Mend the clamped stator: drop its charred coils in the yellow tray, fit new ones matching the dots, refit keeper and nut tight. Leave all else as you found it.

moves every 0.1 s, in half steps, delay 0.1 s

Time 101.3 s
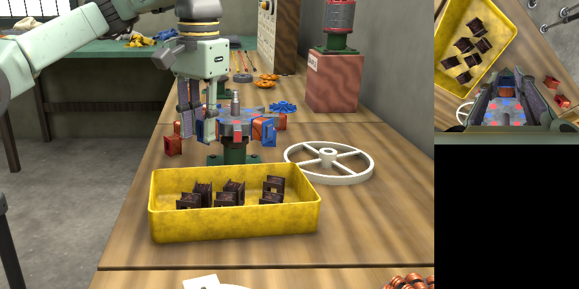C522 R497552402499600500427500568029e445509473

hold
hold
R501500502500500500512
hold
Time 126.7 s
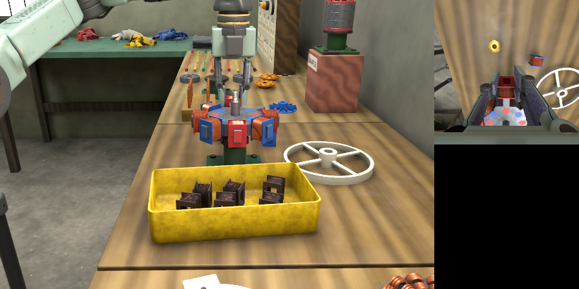C522 R511552444500600500600500503029e428501478

R501498473
R501500473
R500500477
R501500482
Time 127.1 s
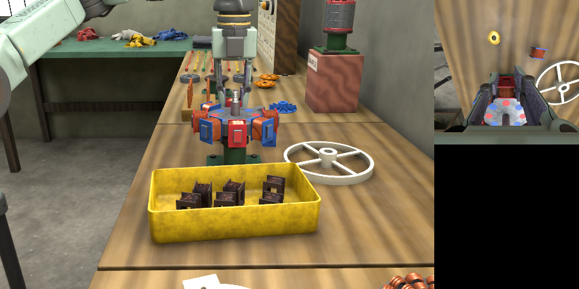C522 R511552439500600500600500503029e429500477

R501500488
hold
hold
R499500496500500500512
hold
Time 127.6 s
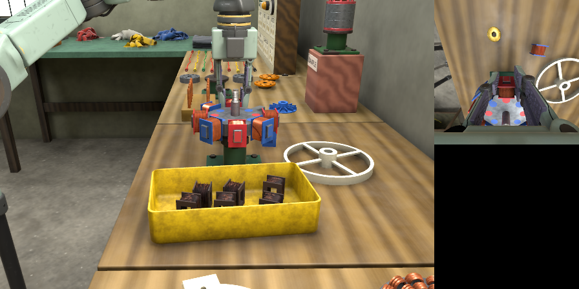C522 R511552437500600500600500503029e430500477

hold
R501500502
R501492502
R500478500
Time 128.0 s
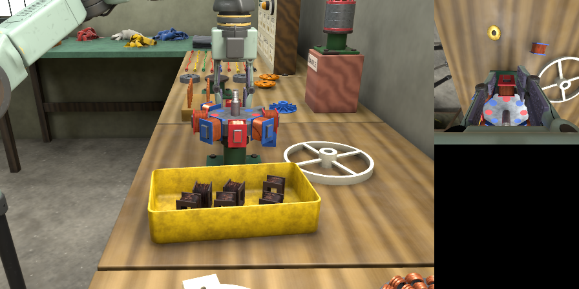C522 R511552437500600500600500503041e430500477

R500462500
R500450500
R505460503500500500505
R513478512500502500500
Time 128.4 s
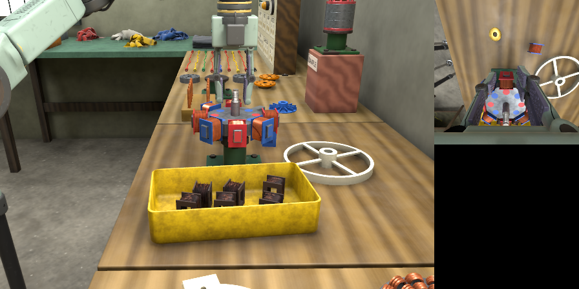C522 R511545437500600500600500503041e430496475

R527506522500504500500
R543530534500508500500
R557546544500510500500
R562558548500510500500
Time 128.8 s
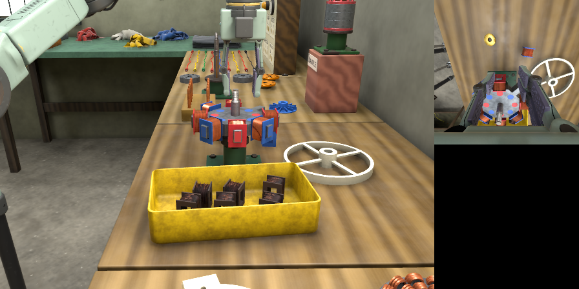C522 R517545441500600500600500499046e434498474

R558562545500510500500
R550556538501510498500
R537542531
R525528521501504498500
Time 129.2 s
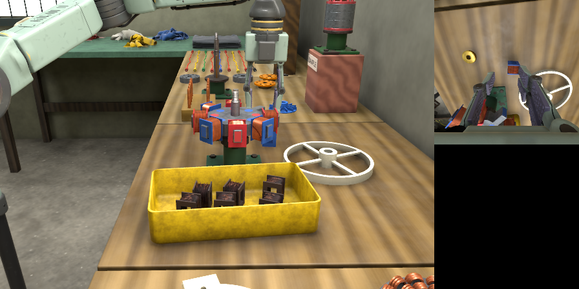C522 R529557451499600499600501492046e442506474

R514516510
R505506503
hold
hold
